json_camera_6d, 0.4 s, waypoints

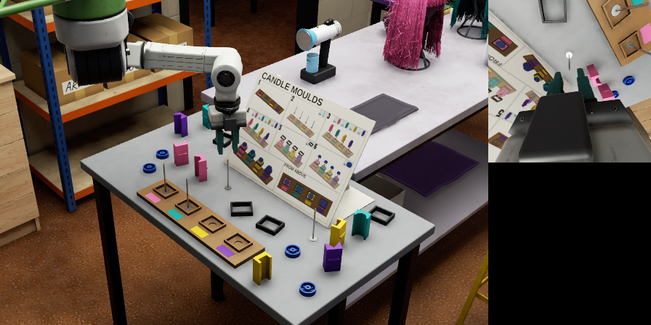R -45 -40 1812, -1 84 54, -98 11 -18, 30. Base. Camera 1944, 0 -84 -54
{"arm": {"position": [-0.045, -0.040, 1.812], "rotation": [0.211, 0.533, -0.819, -0.977, 0.109, -0.181], "gripper": 0.030}, "base": [0.000, 0.000, 0.000]}

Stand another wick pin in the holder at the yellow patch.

{"arm": {"position": [-0.045, -0.017, 1.828], "rotation": [0.212, 0.534, -0.818, -0.977, 0.111, -0.181], "gripper": 0.030}, "base": [0.000, 0.000, 0.000]}
